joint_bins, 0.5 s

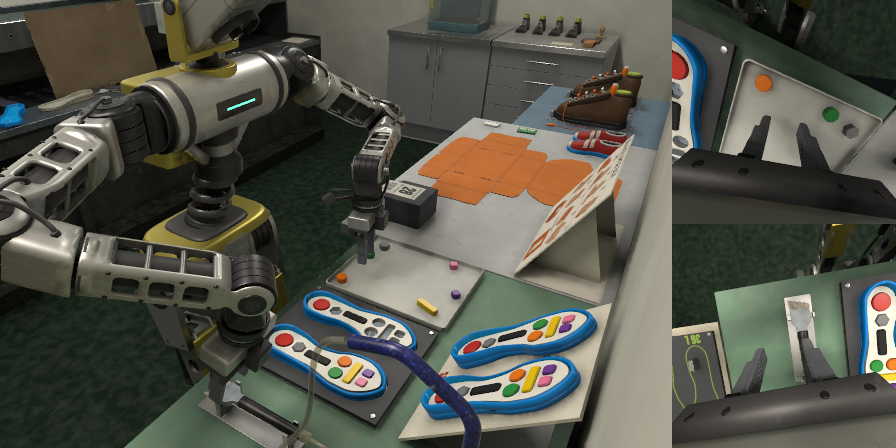R joints 91 66 -112 112 -86 83 -140, 326 -306 926, -29 -3 -96, -8 100 0, 50. L joints 37 52 -70 130 52 -91 82, 282 177 865, 1 -1 -100, -18 98 -1, 37. Torso joints 478. Base. Camera 756 -665 1512, -47 72 -51, 84 55 -1

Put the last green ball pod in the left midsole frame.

128 128 128 128 128 128 128 116 104 184 133 140 127 169 119 86 128 128 128 128
